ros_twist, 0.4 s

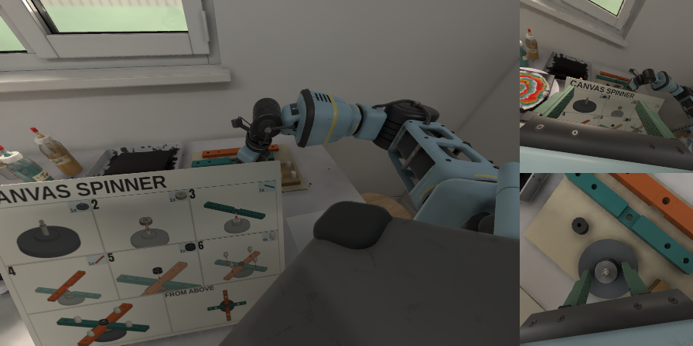R 537 -313 54, 32 12 -94, 31 -95 -1, 54. L 432 126 351, 57 -72 -39, -70 -68 21, 110. Base. Head -43 43. Camera 200 -57 431, 53 -51 -68, -69 -73 0

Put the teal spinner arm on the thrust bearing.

right_twist: {linear: {x: 0.002, y: 0.001, z: 0.060}, angular: {x: 0.00, y: 0.00, z: 0.20}}
right_gripper: {position: 0.054}
left_twist: {linear: {x: 0.000, y: 0.000, z: 0.000}, angular: {x: 0.00, y: 0.00, z: 0.00}}
left_gripper: {position: 0.110}
cmd_vel: {linear: {x: 0.000, y: 0.000}, angular: {z: 0.000}}
head: {pan: 0.00, tilt: 0.00}
